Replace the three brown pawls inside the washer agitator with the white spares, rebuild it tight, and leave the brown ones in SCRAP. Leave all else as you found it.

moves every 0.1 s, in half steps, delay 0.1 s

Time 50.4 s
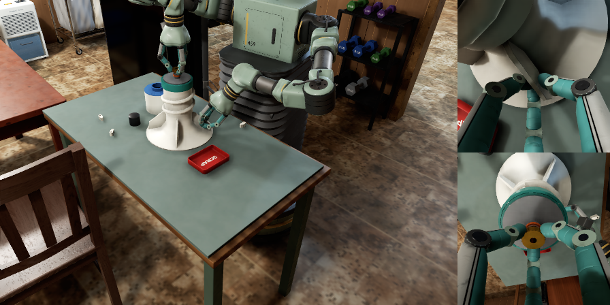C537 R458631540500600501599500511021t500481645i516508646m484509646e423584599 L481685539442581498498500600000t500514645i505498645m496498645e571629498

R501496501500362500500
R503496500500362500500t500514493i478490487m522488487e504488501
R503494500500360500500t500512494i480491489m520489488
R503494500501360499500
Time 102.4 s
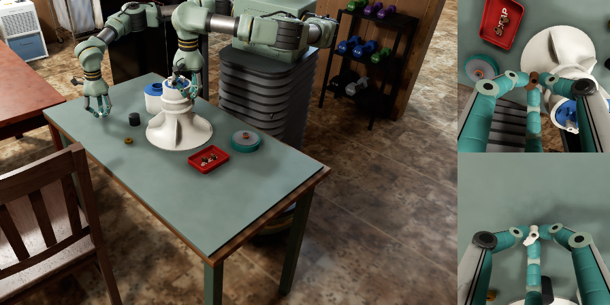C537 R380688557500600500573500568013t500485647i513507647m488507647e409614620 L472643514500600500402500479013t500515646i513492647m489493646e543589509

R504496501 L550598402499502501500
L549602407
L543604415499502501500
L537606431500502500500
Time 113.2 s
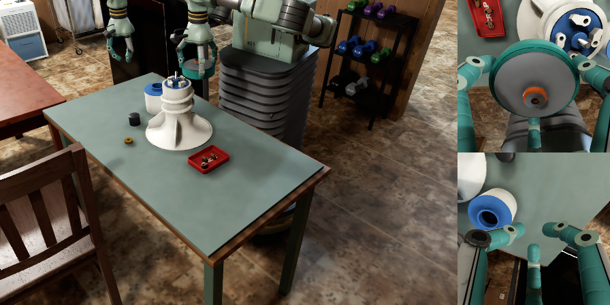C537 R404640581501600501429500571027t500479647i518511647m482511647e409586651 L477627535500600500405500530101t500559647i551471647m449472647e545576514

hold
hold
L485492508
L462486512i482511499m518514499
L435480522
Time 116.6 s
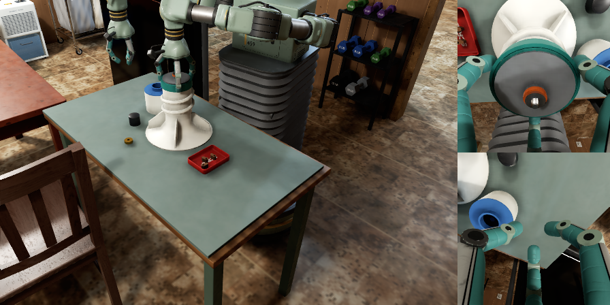C537 R405642577501600501427500568035t500474647i522513647m478513647e409586648 L458642540500600500405500530102t500561647i551472647m449472647e527585522

R520556397499462501500 Lt500503500i503498500m497499500
R520558394500456500500 Lt500504500i503498500m497498500
R520556397500454500500 Lt500504500i504497500m496497500
R520554400499454499500 L503494503t500502500
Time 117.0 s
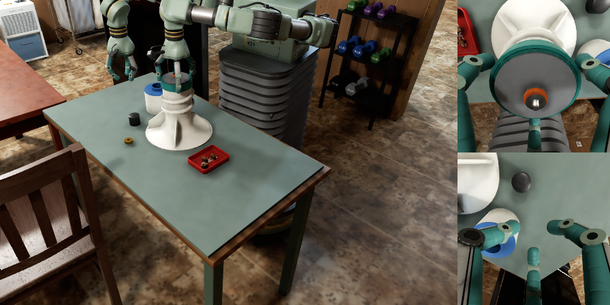C537 R408651561500600501414500551040t500472647i524514647m476514647e410588633 L458642540500600501405499530110t500565647i554470647m446470647e527586522

R520552403497454500500 L503478503m498498500
R519552404497452500500 L503456503t500492500i497501500m504501500
R519552404499452501500 L504424501499502501500t500485500i491504500m510505500
R519552401499454501500 L507402501500504503500t500487500
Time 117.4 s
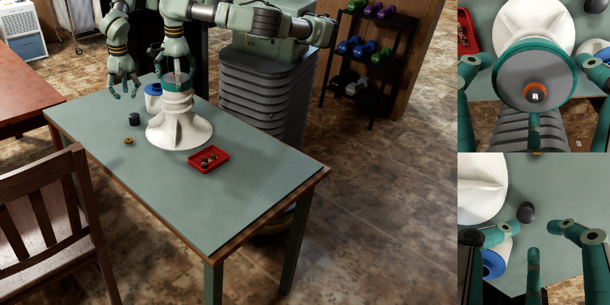C537 R410661544500600501403500526040t500472647i524514647m476514647e413592616 L458639540500600501405499530110t500562647i555469647m445469647e527584523

R520558400499454501500 L527400500499514507500i491505500m510505500e527448500
R518564398499454501500 L548414500499524513500i491505500m510505500
R519574407499458501500 L572444497498534517500t500498500i491505500m510505500
R517582421499464501500 L585472495497538519500t500496500i490506500m510506500
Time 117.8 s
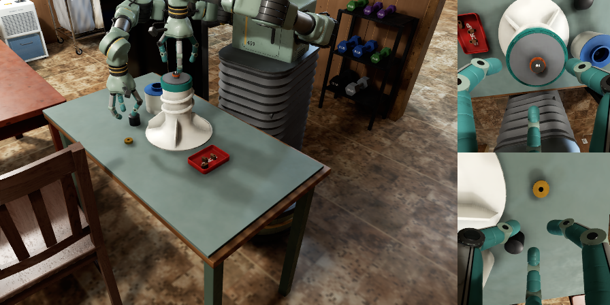C537 R413673526500600501400500497040t500472647i524514647m476514647e422601595 L463623540494600500409494541083t500552647i543475647m459476647e535574521

R511576448499474501500 L586504497495540520500t500493500i490506500m510506500
R507564474499484501500 L578526497494542519500t500489500i489506500m511506500
R502538491 L565544499494542519500t500488500i489506500m510506500
R503518500 L551554500491540519500t500488500i495503500m505503500
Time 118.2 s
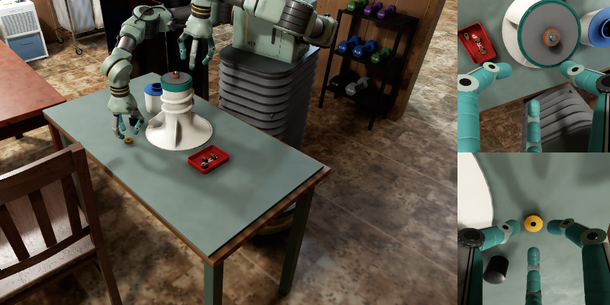C537 R415684519500600501401500485040t500472647i524514647m476514647e427609587 L476625539482598500422486561058t500541647i531482647m471483647e549577510

L541562502491540519500i498501499m501501499
L533564500490540520500t500495499i492505498m508504498
L527566500490540520500t500496500i498502500m501501500
L524568500488540519500t500495498i494504498m506504498
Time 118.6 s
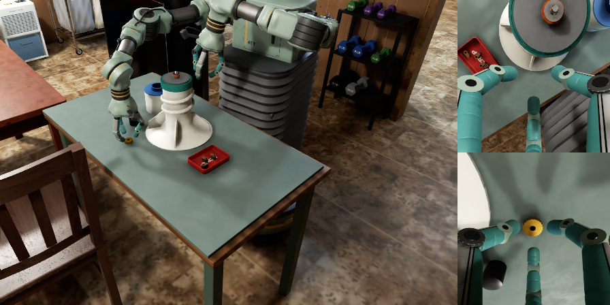C537 R415685519500600500401500485040t500472647i524514647m476514647e427610587 L481634539473596499438483576045t500533647i526485646m475485646e556584504

L521570500486538519500t500488496i488507495m512507495
L518570500486538519500t500499500i501499500m498499500
L517572502484538521500m495497502
L517572502483538519500
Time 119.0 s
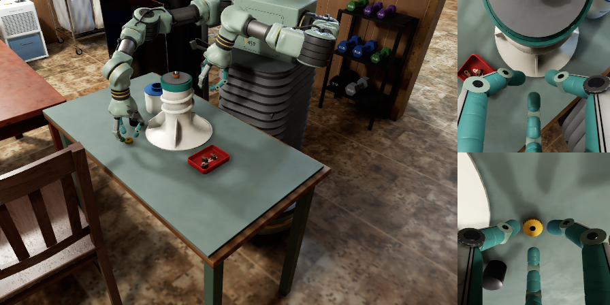C537 R415685519499600500401499485040t500472647i524514647m476514647e427610587 L483646538462592499458484589032t500526645i520489644m480489644e563593500

L517578502481538521500
L517580502480536520500
L518586500480536520500
L520590502480534520500
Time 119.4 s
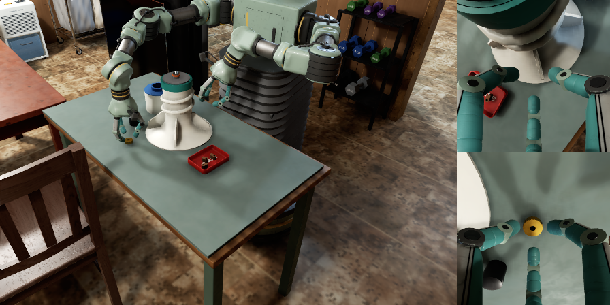C537 R415685519499600500401499485040t500472647i524514647m476514647e427610587 L486659538451587498479490597043t500530646i525485646m474485647e569603497

L520584502483530517500
L517570502485522514500
L511544502491514508500
hold
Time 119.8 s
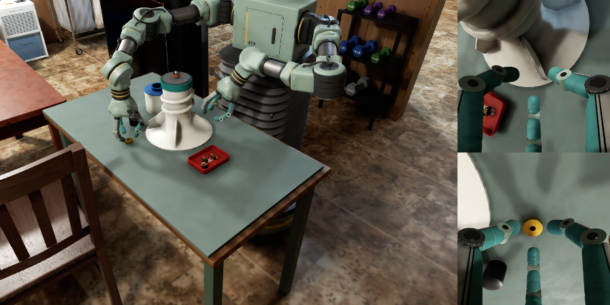C537 R415685519499600500401499485040t500472647i524514647m476514647e427610587 L488672538443582499496499600043t500530646i525485646m474485647e575615495

hold
hold
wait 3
L499498501
hold
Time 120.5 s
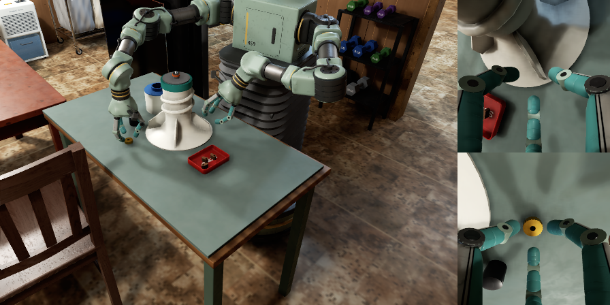C537 R415685519499600500401499485040t500472647i524514647m476514647e427610587 L488674538443582499498500600043t500530646i525485646m474485647e576617495

hold
hold
R503510503499500499500
R503522503
R503532503
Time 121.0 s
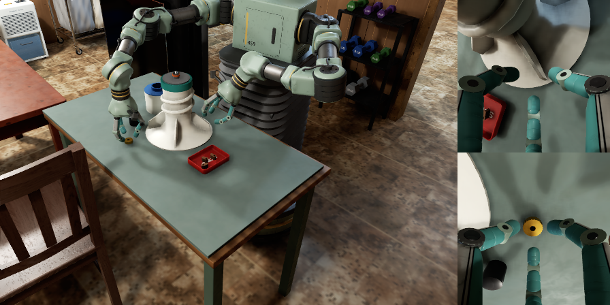C537 R415685519500600500401500485040t500472647i524514647m476514647e427610587 L488674538443582499498500600043t500530646i525485646m474485647e576617495

R503532503
R503520503
hold
hold
